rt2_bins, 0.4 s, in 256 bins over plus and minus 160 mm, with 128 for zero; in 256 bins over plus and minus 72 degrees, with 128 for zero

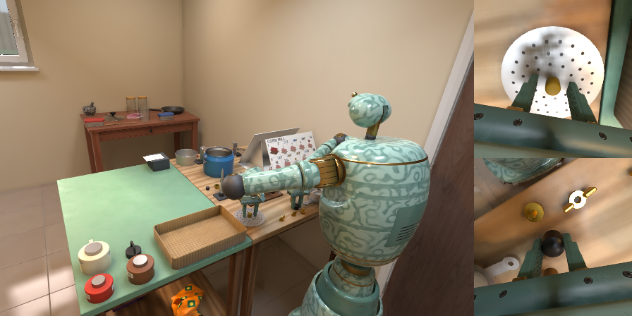R 367 50 17, -1 1 -100, 13 99 0, 31. L 389 323 24, 0 1 -100, 23 97 1, 45. Base. Camera -527 938 782, 80 -46 -39, -47 -88 6

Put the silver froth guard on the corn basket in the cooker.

0 128 128 128 128 128 128 255 127 128 128 128 128 128 255 128 128 128
